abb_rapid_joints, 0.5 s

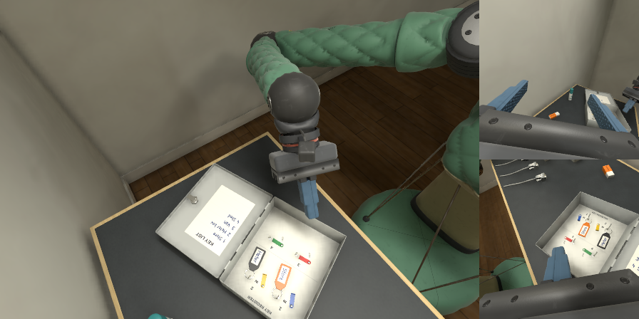R joints 47 61 -35 135 -88 72 -7, 585 -178 98, 22 65 -73, 95 -32 0, 0. L joints 47 50 -18 120 -93 47 -12, 753 224 317, 59 -81 -7, -81 -58 -13, 110. Torso joints 467. Camera 786 -56 576, -26 -51 -82, -84 54 -6
T_ROB_R: MoveAbsJ [46.8,60.6,-34.5,135.1,-88.4,71.9,-7.1], vmax, fine, tool0;
T_ROB_R: g_MoveTo 0.0;
T_ROB_L: MoveAbsJ [47.4,50.1,-18.3,120.1,-92.8,46.9,-12.1], vmax, fine, tool0;
T_ROB_L: g_MoveTo 110.0;
Set_torso [466.9];

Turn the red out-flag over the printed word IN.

T_ROB_R: MoveAbsJ [45.6,65.9,-29.0,135.3,-80.5,70.1,-10.5], vmax, fine, tool0;
T_ROB_R: g_MoveTo 43.0;
T_ROB_L: MoveAbsJ [47.4,50.1,-18.3,120.2,-93.0,46.9,-12.0], vmax, fine, tool0;
